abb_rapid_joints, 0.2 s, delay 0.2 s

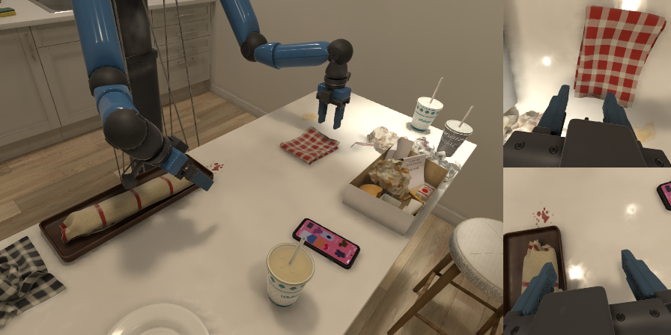R joints 22 26 82 41 -113 -98, 566 -266 1045, 7 62 -78, 100 -1 8, 94. L joints 4 30 80 1 -103 -98, 630 253 1027, 12 0 -99, -99 7 -12, 50. Torso joints 808. Base. Camera 1043 -637 1560, -49 61 -63, 73 68 9
T_ROB_R: MoveAbsJ [21.8,25.8,81.5,40.6,-112.7,-98.3], vmax, fine, tool0;
T_ROB_R: g_MoveTo 93.9;
T_ROB_L: MoveAbsJ [4.2,29.9,80.0,0.8,-102.8,-98.2], vmax, fine, tool0;
T_ROB_L: g_MoveTo 49.8;
Set_torso [808.3];
Set_base [0.0,0.0,0.0];

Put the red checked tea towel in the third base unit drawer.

T_ROB_R: MoveAbsJ [21.8,25.9,81.3,40.5,-112.6,-98.3], vmax, fine, tool0;
T_ROB_L: MoveAbsJ [2.5,33.3,69.5,0.4,-99.5,-96.7], vmax, fine, tool0;
T_ROB_L: g_MoveTo 52.7;
Set_base [0.0,-0.1,0.0];
